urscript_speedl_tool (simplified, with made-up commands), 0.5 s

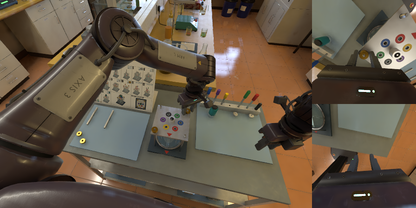R 375 479 200, 0 100 0, 100 0 7, 34. L 150 558 408, 0 100 0, -91 0 -42, 36. Base. Camera 751, 0 78 63, 100 0 0

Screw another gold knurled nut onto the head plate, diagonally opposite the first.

right: speedl(in_tool([0.000, 0.000, 0.000, 0.00, 0.00, 0.00]), a=5)
right: rq_move(175)
left: speedl(in_tool([-0.001, 0.001, 0.000, -0.01, 0.01, -2.24]), a=5)
left: rq_move(171)
set_base([0.000, 0.000, 0.000])
